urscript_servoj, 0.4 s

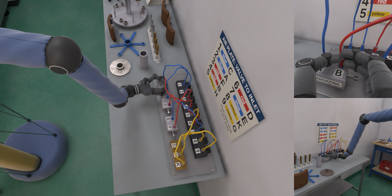R joints 33 82 -115 72 46 -56 -144, 384 -1140 71, 48 -86 -17, -87 -49 1, 0, tips 0 -14 160, 15 4 160, -15 12 160. Torso joints 900. Base. Camera -246 -1127 1041, 46 8 -88, 14 -99 -1
servoj([0.5677, 1.4347, -1.9997, 1.2607, 0.7978, -0.9772, -2.5198])
rq_move(255)
set_thumb([0.000, -0.014, 0.160])
set_index([0.015, 0.004, 0.160])
set_middle([-0.015, 0.012, 0.160])
set_torso([0.900])
set_base([0.000, 0.000, 0.0000])

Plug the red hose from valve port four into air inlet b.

servoj([0.5608, 1.4275, -2.0049, 1.2529, 0.8173, -0.9776, -2.5211])
set_thumb([0.000, 0.005, 0.147])
set_index([0.015, -0.011, 0.150])
set_middle([-0.015, -0.004, 0.151])
set_torso([0.899])
